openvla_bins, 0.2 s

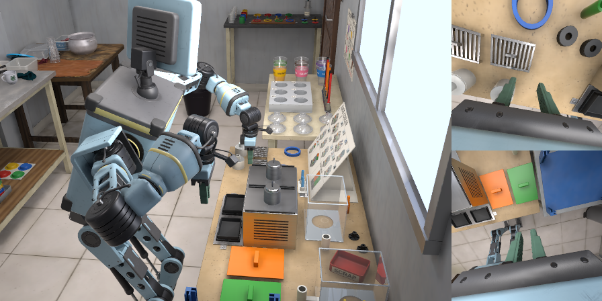R -57 129 1240, 3 87 50, -13 49 -86, 17. L 111 35 2004, 3 87 50, -11 50 -86, 44. Base. Camera 1109, -3 -87 -50

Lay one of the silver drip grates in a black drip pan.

128 128 128 128 128 128 39 150 119 148 128 127 128 102 128 128 128
